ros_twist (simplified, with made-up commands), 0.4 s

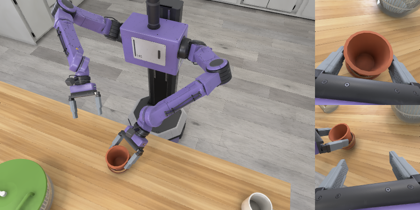R 625 -66 155, 67 42 -61, 46 -88 -10, 94. L 719 125 84, 73 -37 -58, -45 -89 0, 94. Camera 979 391 896, -55 -22 -81, -37 93 0

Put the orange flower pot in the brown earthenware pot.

right_twist: {linear: {x: 0.000, y: 0.000, z: 0.000}, angular: {x: 0.00, y: 0.00, z: 0.00}}
right_gripper: {position: 0.094}
left_twist: {linear: {x: -0.107, y: 0.041, z: 0.046}, angular: {x: 0.00, y: 0.00, z: 0.07}}
left_gripper: {position: 0.094}
